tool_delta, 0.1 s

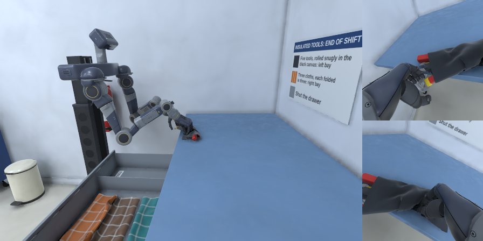R 18 443 1173, 3 96 27, 100 -2 -3, 0, tips 15 39 126, 20 53 126, 4 52 125, -13 46 121, -27 49 109. L -59 468 1336, 14 97 -22, -85 0 -53, 47, tips 15 -16 124, 21 -78 126, 4 -77 126, -13 -78 122, -28 -80 109. Base. Camera 1282, -1 30 95, 100 4 0

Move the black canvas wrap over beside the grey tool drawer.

R500500502500500500500t503525490i499485494m501495498r500502501l500500500 L500500500500500500490t500495500i500505500m500505500r500505500l500504500 B500500500
